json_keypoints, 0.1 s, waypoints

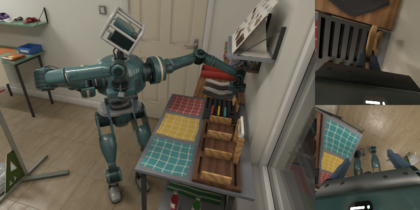R 403 -105 1101, 0 0 -100, 0 -100 0, 110. L 171 797 874, -25 23 -94, 65 76 1, 11. Base. Camera 1184 -295 1629, -77 36 -52, 41 91 2
{"right": {"points": [402.7, -105.3, 1221.2, 402.7, -40.3, 1101.2, 402.8, -170.3, 1101.2]}, "left": {"points": [200.5, 769.6, 986.7, 181.1, 808.5, 873.8, 160.9, 784.7, 873.4]}, "base": [0.0, 0.0, 0.000]}

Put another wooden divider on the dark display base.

{"right": {"points": [403.3, -105.2, 1221.3, 403.3, -40.2, 1101.3, 403.3, -170.2, 1101.3]}, "left": {"points": [200.5, 769.2, 986.5, 177.6, 804.4, 873.7, 164.5, 789.1, 873.4]}, "base": [0.1, -0.2, -0.001]}
